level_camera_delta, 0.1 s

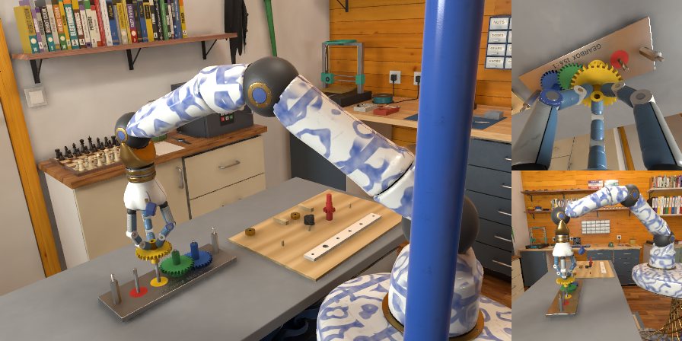R -257 455 875, 0 100 2, -99 0 15, 12, tips 0 -14 146, 13 8 146, -11 7 146. Base. Camera 573, -2 33 94, 100 7 0

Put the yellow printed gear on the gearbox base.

R500511500500500500488t500509496i490495495m512493493 B500500500
